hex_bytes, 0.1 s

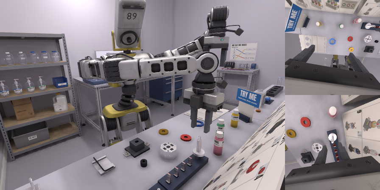R 183 250 457, 0 100 1, 64 1 -77, 36. L 324 78 701, 0 100 0, -85 0 -52, 110. Base. Camera 394, -1 28 96, 100 4 0

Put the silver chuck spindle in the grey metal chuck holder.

80680C80D800800800AC2800800800800800800000800800800
